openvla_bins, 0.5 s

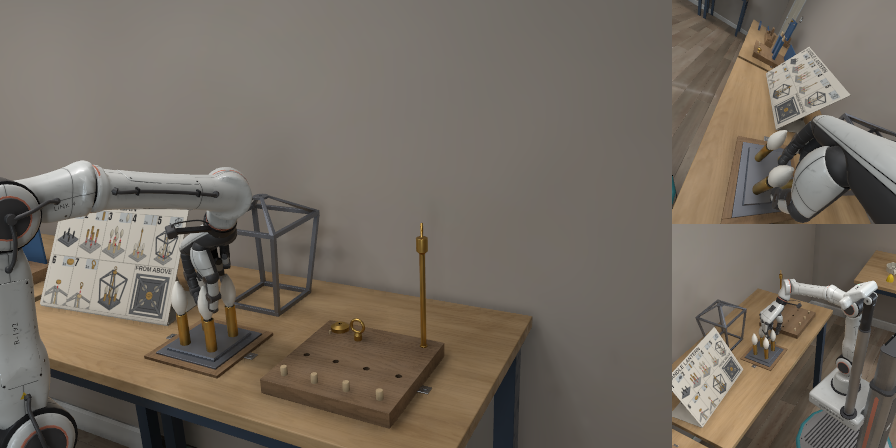R -281 162 1399, 6 95 30, -55 -22 80, 22, tips 17 36 176, 26 94 178, 10 63 98, -14 58 89, -31 58 79. Base. Camera 680, -6 -95 -31

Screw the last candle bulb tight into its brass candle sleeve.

128 128 128 128 128 128 1 126 143 127 132 113 126 128 128 128 128 128 128 128 128 128 128 128 128
